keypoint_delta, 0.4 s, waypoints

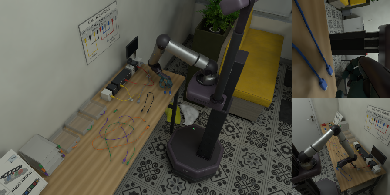R 162 1246 1311, -4 75 -66, 99 -5 -11, 14, tips 17 27 106, 17 68 108, 6 44 74, -10 40 66, -22 39 59. Base. Camera 2112, 0 72 70, 100 0 0

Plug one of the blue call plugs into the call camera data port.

R486545502504501501495502502t500500500i500500500m500500500r500500500l500500499 B500500500
